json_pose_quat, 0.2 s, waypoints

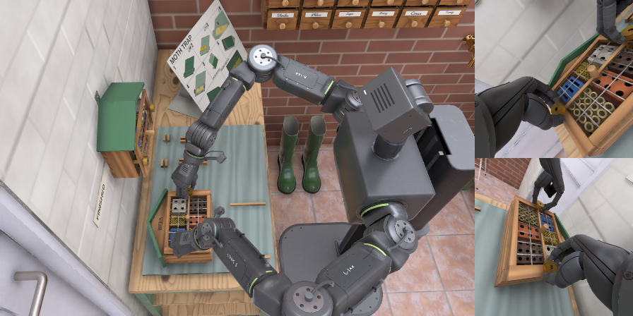R 581 -45 918, 2 2 -100, 61 79 3, 19, tips 13 22 105, 19 54 105, 5 54 105, -8 34 48, -18 34 44. L 582 141 919, 2 0 -100, -99 16 -2, 18, tips 12 -23 105, 20 -54 105, 5 -53 105, -8 -34 48, -18 -35 43. Base. Camera 457 539 1953, -3 -56 -83, -100 4 1
{"right": {"position": [0.581, -0.045, 0.918], "rotation": [0.008, 0.323, 0.946, 0.012], "gripper": 0.019, "thumb": [0.013, 0.022, 0.105], "index": [0.019, 0.054, 0.105], "middle": [0.005, 0.054, 0.105], "ring": [-0.008, 0.034, 0.048], "little": [-0.018, 0.034, 0.044]}, "left": {"position": [0.582, 0.141, 0.919], "rotation": [0.008, -0.649, 0.761, -0.007], "gripper": 0.018, "thumb": [0.012, -0.023, 0.105], "index": [0.020, -0.054, 0.105], "middle": [0.005, -0.053, 0.105], "ring": [-0.008, -0.034, 0.048], "little": [-0.018, -0.035, 0.043]}, "base": [0.000, 0.000, 0.000]}

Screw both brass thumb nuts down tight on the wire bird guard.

{"right": {"rotation": [0.008, 0.473, 0.881, 0.014], "gripper": 0.004, "thumb": [0.015, 0.042, 0.099], "index": [0.018, 0.047, 0.103], "middle": [0.005, 0.047, 0.103]}, "left": {"position": [0.583, 0.141, 0.919], "rotation": [0.009, -0.514, 0.858, -0.011], "gripper": 0.003, "thumb": [0.014, -0.043, 0.098], "index": [0.019, -0.047, 0.103], "middle": [0.005, -0.044, 0.102], "little": [-0.018, -0.036, 0.043]}}
